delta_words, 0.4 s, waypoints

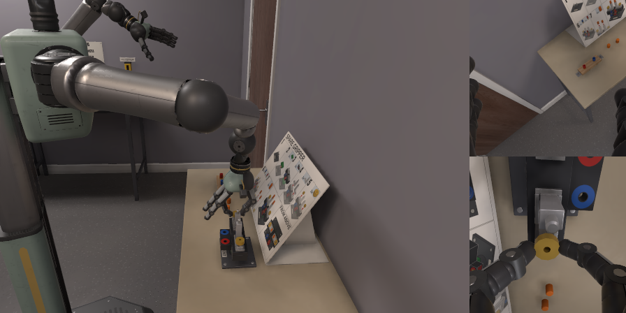R 23 550 808, -4 100 1, -98 -3 -20, 19, tips 0 -20 144, 23 93 137, 0 17 146, -23 93 137. L -296 130 1353, 80 57 -20, -47 38 -80, 126, tips 0 76 145, 23 -74 147, 0 -74 147, -23 -74 147. Camera 657, 1 41 91, 100 -3 0

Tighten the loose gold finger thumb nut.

R right 0 cw 46 open 1t500499500i500502499m500501500r500501499 L right 0
